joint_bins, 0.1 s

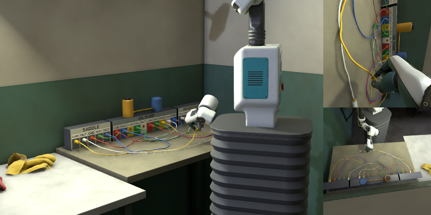R joints -15 3 128 -38 -75 -8, 317 -372 891, -9 -67 -73, 99 -13 0, 2, tips 14 33 125, 16 56 127, 6 45 63, -10 43 56, -22 42 51. Torso joints 360. Base. Camera -166 1759 1442, 29 -94 -20, -96 -30 -1

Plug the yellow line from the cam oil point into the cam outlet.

129 134 130 142 133 120 0 128 128 128 128 128 128 128 128 128 128 128 128 128 128 128 128 128 128 128
